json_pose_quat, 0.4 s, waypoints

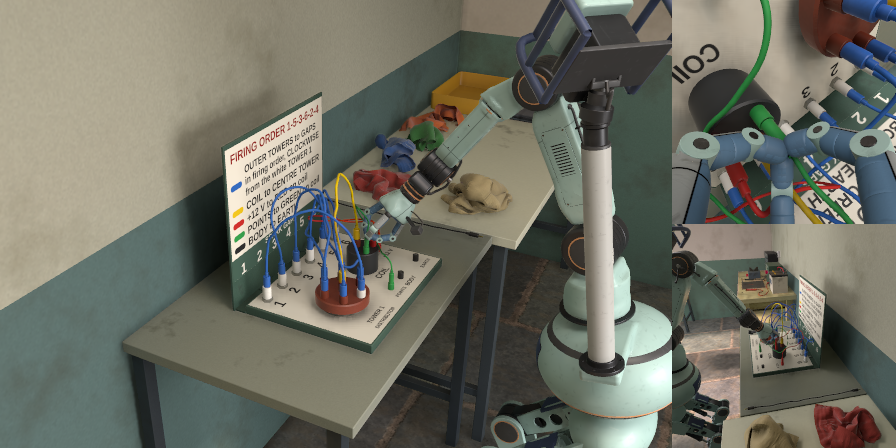R 501 44 132, 56 36 -75, 62 42 67, 1, tips 0 -6 131, 10 3 134, -9 3 134. Base. Camera -216 1557 1048, 42 -78 -47, -88 -47 0
{"arm": {"position": [0.501, 0.044, 0.132], "rotation": [0.172, 0.440, 0.824, 0.313], "gripper": 0.001, "thumb": [0.000, -0.006, 0.131], "index": [0.010, 0.003, 0.134], "middle": [-0.009, 0.003, 0.134]}, "base": [0.000, 0.000, 0.000]}

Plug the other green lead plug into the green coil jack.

{"arm": {"rotation": [0.171, 0.440, 0.824, 0.314], "gripper": 0.019, "thumb": [0.000, -0.016, 0.132], "index": [0.015, 0.009, 0.132], "middle": [-0.015, 0.009, 0.132]}}
